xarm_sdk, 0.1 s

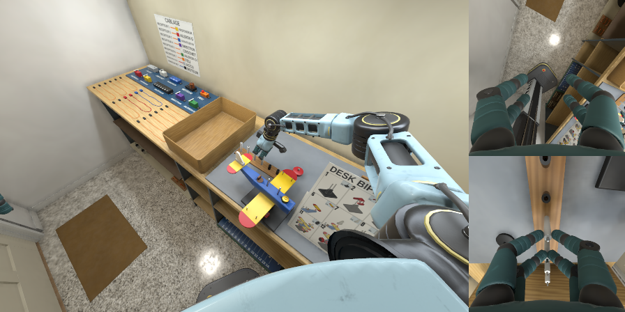R 562 -329 92, 15 8 -98, -49 87 0, 10, tips 18 -12 131, 19 15 131, -19 8 131, -19 -7 131. L 360 356 414, 0 0 -100, 81 -59 0, 56, tips 19 36 131, 19 -36 131, -19 -36 131, -19 36 131. Base. Head -21 50. Camera 125 -27 700, 59 -23 -77, -35 -94 0
right.set_servo_cartesian([562.3, -328.8, 91.9, -180.0, 10.0, -150.9])
right.set_gripper_position(79)
right.move_thumb(18.5, -11.9, 131.1)
right.move_index(18.6, 14.7, 131.4)
right.move_middle(-18.6, 7.8, 130.8)
right.move_ring(-18.6, -7.1, 131.0)
left.set_servo_cartesian([360.2, 355.7, 414.1, 179.9, 0.1, 53.7])
left.set_gripper_position(426)
left.move_thumb(18.6, 36.0, 131.0)
left.move_index(18.6, -36.1, 131.0)
left.move_middle(-18.6, -36.0, 130.9)
left.move_ring(-18.6, 35.6, 130.6)
base.move(0.0, 0.0, 0.0)
head.move(-20.7, 50.4)

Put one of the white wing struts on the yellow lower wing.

right.set_servo_cartesian([562.2, -328.8, 92.0, -180.0, 10.0, -150.9])
right.set_gripper_position(157)
right.move_thumb(18.5, -17.9, 131.1)
right.move_index(18.6, 20.7, 131.4)
right.move_middle(-18.6, 13.8, 130.8)
right.move_ring(-18.6, -13.1, 131.0)
left.set_gripper_position(432)
left.move_thumb(18.6, 36.6, 131.1)
left.move_index(18.6, -36.4, 131.0)
left.move_middle(-18.6, -36.3, 130.9)
left.move_ring(-18.6, 36.7, 130.7)
